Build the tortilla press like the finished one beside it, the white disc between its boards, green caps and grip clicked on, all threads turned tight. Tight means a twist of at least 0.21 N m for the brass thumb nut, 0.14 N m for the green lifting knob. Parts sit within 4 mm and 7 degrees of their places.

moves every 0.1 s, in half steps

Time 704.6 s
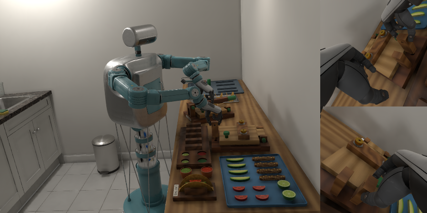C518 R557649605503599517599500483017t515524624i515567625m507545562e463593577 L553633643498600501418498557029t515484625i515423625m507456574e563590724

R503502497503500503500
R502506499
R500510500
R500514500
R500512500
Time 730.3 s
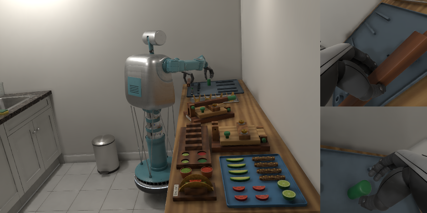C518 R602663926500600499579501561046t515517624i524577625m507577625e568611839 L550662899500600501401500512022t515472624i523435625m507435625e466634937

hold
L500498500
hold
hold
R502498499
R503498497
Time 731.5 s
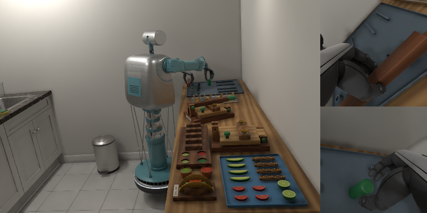C518 R602666926500600500579500561046t515517624i524577625m507577625e567613839 L550662899500600500401500512022t515472624i523435625m507435625e466634937

R498530501
R498518501
hold
hold
hold
Rt500505500i500495500m500495500
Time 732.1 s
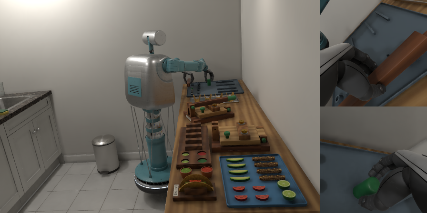C518 R602670927500600500579500562045t515517624i524577625m507577625e566615840 L550662899500600500401500512022t515472624i523435625m507435625e466634937

Lt501478493i499511497m499512495
Rt500505500i500495500m500495500
Rt500504500i500495500m500495500
Rt500504500i500495500m500495500
Rt500504500i500495500m500495500
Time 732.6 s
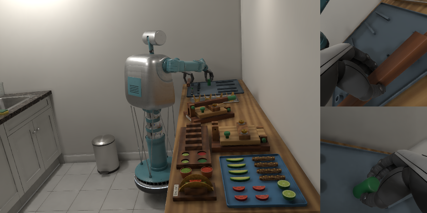C518 R602670927500600500579500562030t515523624i524569625m507569625e566615840 L550662899500600500401500512022t515472624i524435625m506435625e466634937

Rt500504500i500495500m500495500
Rt500499500i499500500m500495500
Rt500506499i499498500m500497499
Rt501514497i499495499m499495498
Rt501521494i499491497m499493496
Rt501518495
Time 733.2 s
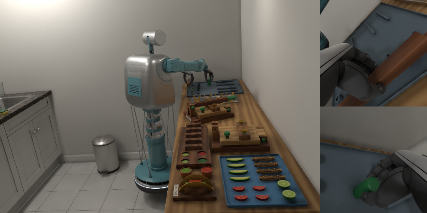C518 R602670927500600500579500562026t515525624i523567625m506567625e566615840 L550662899500600500401500512022t515472624i524435625m506435625e466634937

Rt501519495i499490497m500491496
Rm500490497
hold
hold
hold
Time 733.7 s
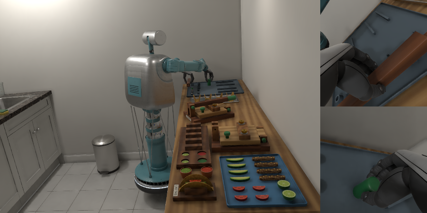C518 R602670927500600500579500562026t515526624i524566625m506566625e566615840 L550662899500600500401500512022t515472624i524435625m506435625e466634937

R500482497
R503466495
R520458477
R537462460
R544468450
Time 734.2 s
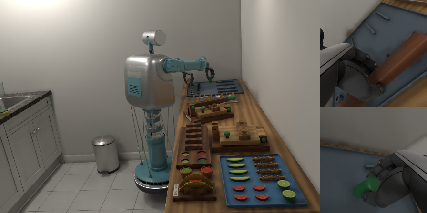C518 R605663922500600500579500562026t515526624i524566625m506566625e572612835 L550662899500600500401500512022t515472624i524435625m506435625e466634937

R541470453
R534476463
R523484475
R511494488
R502498496
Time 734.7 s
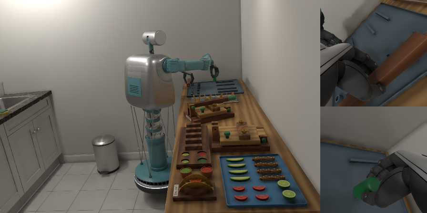C518 R613657913500600500579500562026t515526624i524566625m506566625e578609826 L550662899500600500401500512022t515472624i524435625m506435625e466634937

hold
hold
hold
R500492500e497494500 L500490500e500492497
R500478500e494474500 L500476500e499484493
R499462498e490454501 L499462498e497474487
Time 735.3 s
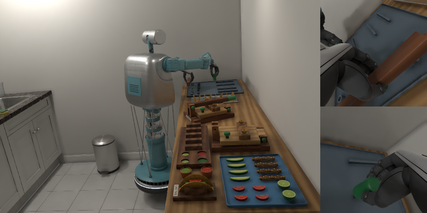C518 R613654913500600500579500562026t515526624i524566625m506566625e578607826 L550659899500600500401500512022t515472624i524435625m506435625e466633937

R499450498e487444501 L499454498502500499500e497466484
R498442501502500499500e486440502 L500444500e498460486
R498450501e487444503 L500450500e498458489
R500458500e486450505 L500456500e496460490
R500462500e486454505 L499460498e496462490
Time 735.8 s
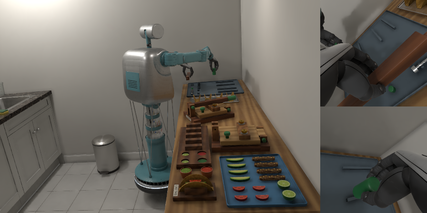C518 R613641913500600500579499562026t515526624i524566625m506566625e574592827 L550646899501600501401500512022t515472624i524435625m506435625e465623933

R500460500e486454505 L500458500e498462489
R500460500e486454505 L500458500e498462489
R500460500e486454505 L500460500e496460490
R500460500e484454506 L500458500e496460490
R500458500e484452506 L500456500e498460489
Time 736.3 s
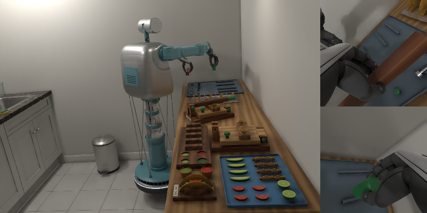C518 R613630913500600500579499562026t515526624i524566625m506566625e570580828 L550635899501600501401500512022t515472624i524435625m506435625e464612930

R500458500e485452508 L500456500e498460489
R500460500e484454509 L500460500e498462489
R500470500e482458510 L500468500e495464488
R500482500498500501500e487472509 L500480500e496480490
R500494500e494488505 Le499496493
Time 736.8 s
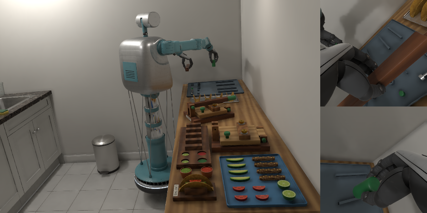C518 R613622913500600500579500562026t515526624i524566625m506566625e566569831 L550627899501600501401500513022t515472624i524435625m506435625e463603927

L500500500
hold
hold
L500496500500500500500
R496492495 L503498500494498500500
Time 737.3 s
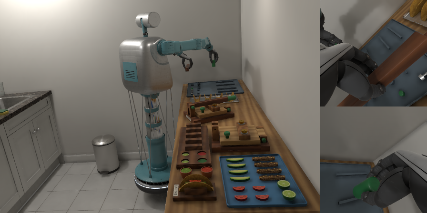C518 R613622913500600500579500562026t515526624i524566625m506566625e566569831 L550627899500600500401500512022t515472624i524435625m506435625e463604927

R485480483500498500500 L510500496482494497500
R472464468500496500500 L520504490467488492500
R456446453500494500500 L528506483453484488500
R447436445500492500500 L532508482443480486500
R443430441501492502500 L535508482437478486500
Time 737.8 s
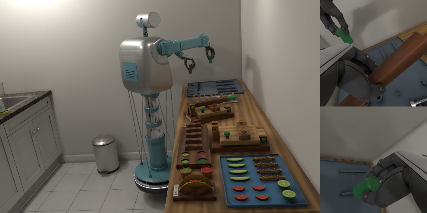C518 R603610903501600500576499565026t515526624i524566625m506566625e576562815 L557628894511592462401510497022t515472624i524435625m506435625e461610923

R442428439501492502500 L537512481436478484500
R442428439498492501500 L538512480436478484500
R442428439498490501500 L535514480436476484500e490540455
R442428439498490501500 L534516478437476483500e490534461
R443430441498492501500 L536516477439478485500e498534452
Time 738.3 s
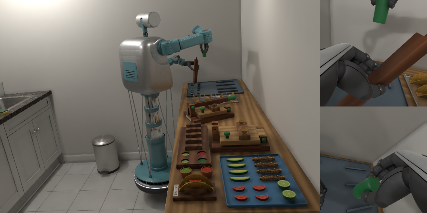C518 R588591887501600501570499571026t515526624i524566625m506566625e581552798 L568631887534553422406514469022t515472624i524435625m506435625e458621912

R446432444498492501500 L537516476437478486500e507536435
R453448453498494501500 L536516474437478486500
R469480468498496501500 L534518472439478485500
R484506485 L530520476448482487500e518516436
L519528486468488494500e514504467
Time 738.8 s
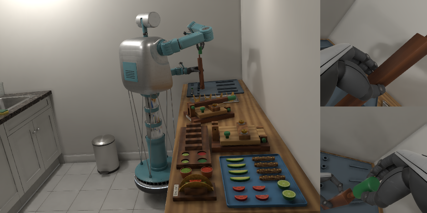C518 R579584878500600501567499574026t515526624i524566625m506566625e582548790 L578634880552503415415502448022t514472624i524435625m506435625e462629893

L509528495487494498500e509498486
R498500501t503519495 L502516499496498498500e505498493
hold
Lt503478493
hold
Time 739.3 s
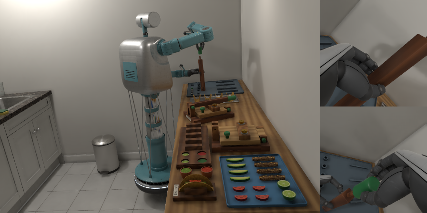C518 R579585878500600500567500574026t516526624i524566625m506566625e582548790 L578637880553500415415501447022t514472624i524435625m506435625e463628891

R500502500 L500500500501500502500
R501510502500498503500 L500504500501500504500
R501518502 L500506500500500506500e498498513
R504520502500500503500 L502508499e498496515
R503516503t500519495 L500508500500500503500
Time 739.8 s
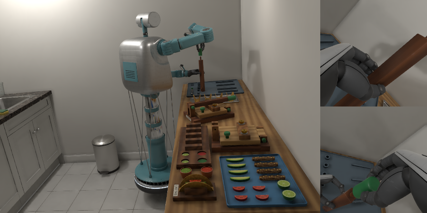C518 R579588879498600500567501574026t516526624i524566625m506566625e582550790 L578639880553502415415498447022t514472624i524435625m506435625e463628893

hold
R499502498498500501500
hold
hold
R500500503
R500500503499500498500
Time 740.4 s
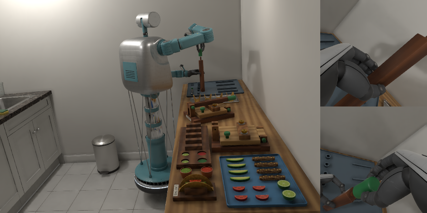C518 R579589879498600500567502574026t516526624i524566625m506566625e582550790 L578639880553502415415498447022t515472624i524435625m506435625e463628894

R498506501
R498512501
R500516500
R500514500
hold
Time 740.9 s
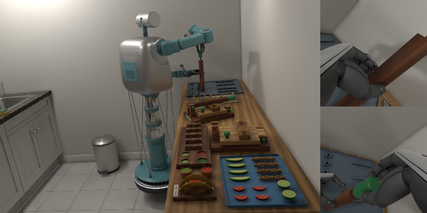C518 R579592879498600499567502574026t516526624i524566625m506566625e583551790 L578639880553502415415498447022t515472624i524435625m506435625e463628894

hold
hold
R500510500 Lt504478493
R500522500
R500526500
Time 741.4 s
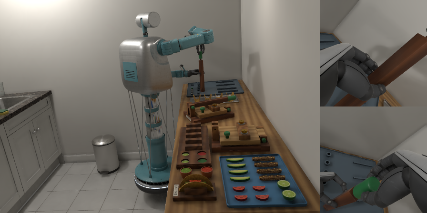C518 R579595879498600499567502574026t515526624i524566625m506566625e583552790 L578639880553502415415498447022t515473624i524435625m506435625e463628894

R500522500
R500512500
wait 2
Rt501514496i499493498m500493497
Rt500505499i500498499m500498499
Rt500499500i500501500m500501500
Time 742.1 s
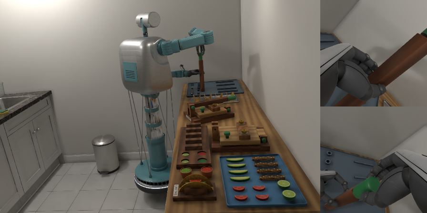C518 R579597879498600499567502574026t515525624i524566625m507566625e583554790 L578639880553502415415498447022t515473624i524435625m506435625e463628894

Rt500499500i500501500m500501500
Rt500498500i500502500m500502500
Rt500498500i500502500m500502500
Rt500495500i500506500m500507500
Rt500493500i500508500m500508500
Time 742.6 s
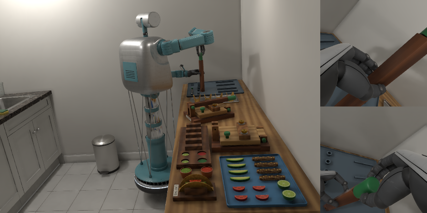C518 R579597879498600499567502574034t515522624i524570625m506570625e583554790 L578639880553502415415498447022t515473624i524435625m506435625e463628894

Rt500495500
hold
hold
hold
R500504500
R499518498
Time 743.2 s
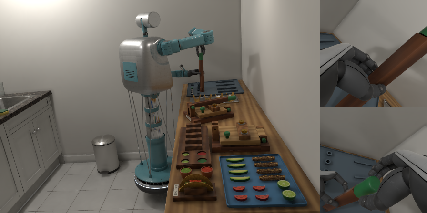C518 R579597879498600499567502574045t515517624i524577625m507577625e583554790 L578639880553502415415498447022t516473624i524435625m506435625e463628894

R499536498
R499548498
R496552498
R497550500
R501544502 Lt502478493i499511496
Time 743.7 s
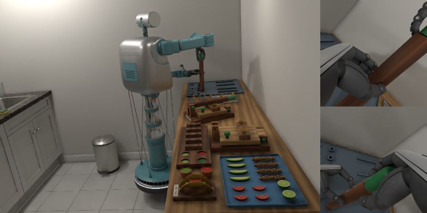C518 R579609879498600499567502574045t515517624i524577625m507577625e583560790 L578639880553502415415498447022t516473624i524435625m506435625e463628894

R503536503
R503528503
R502528499497500503500
R500532494493500504500
R499538490 L503500500
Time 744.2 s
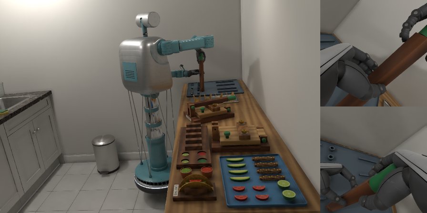C518 R579613880499600500567501574045t515517624i524577625m507577625e584562791 L578639880554502416416498446022t516472624i524435625m506435625e463628894

R498544489491502505500
R499550487490502506500
R499554487487500506500
R499556487
R499554487
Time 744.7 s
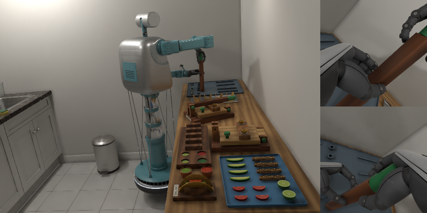C518 R579613879499600499567501574045t515517624i524577625m507577625e584562791 L578639880553502416416498447022t516472624i524435625m506435625e463628894

R501544492492500507500
R500530494494500505500
R500514497497500505500
R497494497498500504500
R496470495
